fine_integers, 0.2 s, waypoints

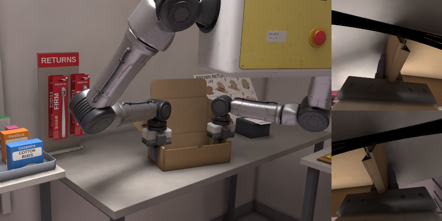R 436 -130 32, 0 0 -100, 7 -100 0, 9. L 418 134 32, 0 0 -100, 7 -100 0, 9. Base. Camera -763 542 496, 91 -34 -23, -34 -94 4
43578,-13035,3191,-31385,-1096,7,877,41817,13435,3206,31395,1053,-6,877,0,0,0

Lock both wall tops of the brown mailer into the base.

43541,-13128,3091,-31384,-1088,1,2789,41816,13545,3199,31398,908,0,2791,-4,-3,0
